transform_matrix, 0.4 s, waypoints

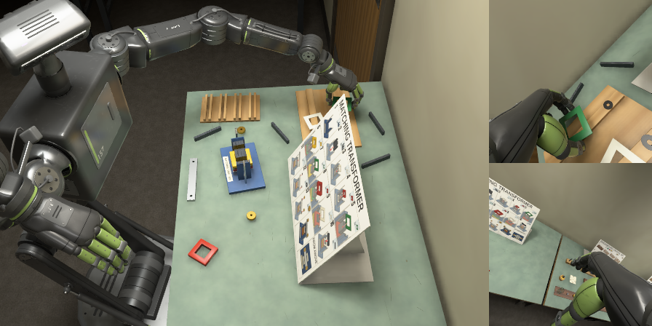R 288 -399 500, 0 0 -100, 100 0 0, 96, tips 15 -12 123, 21 106 124, 4 106 125, -13 107 122, -28 104 102. L 655 449 78, 2 1 -100, -100 -2 -2, 57, tips 15 -10 125, 24 -82 125, 6 -82 126, -10 -41 60, -22 -40 54. Base. Camera 673 -770 1234, -18 62 -77, 98 21 -6
right matrix: 0.000 1.000 -0.002 0.288 1.000 0.000 0.001 -0.399 0.001 -0.002 -1.000 0.500; gripper: 0.096; thumb: 0.015 -0.012 0.123; index: 0.021 0.106 0.124; middle: 0.004 0.106 0.125; ring: -0.013 0.107 0.122; little: -0.028 0.104 0.102
left matrix: 0.020 -1.000 0.019 0.655 -1.000 -0.019 0.012 0.449 -0.011 -0.020 -1.000 0.078; gripper: 0.057; thumb: 0.015 -0.010 0.125; index: 0.024 -0.082 0.125; middle: 0.006 -0.082 0.126; ring: -0.010 -0.041 0.060; little: -0.022 -0.040 0.054
base: 0.000 0.000 0.000

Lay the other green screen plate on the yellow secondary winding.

right matrix: 0.000 1.000 -0.001 0.286 1.000 0.000 0.001 -0.399 0.001 -0.001 -1.000 0.500
left matrix: 0.113 -0.993 -0.018 0.598 -0.991 -0.114 0.065 0.396 -0.066 0.010 -0.998 0.127; gripper: 0.042; thumb: 0.014 -0.015 0.125; index: 0.023 -0.080 0.125; middle: 0.006 -0.080 0.125; little: -0.021 -0.040 0.054
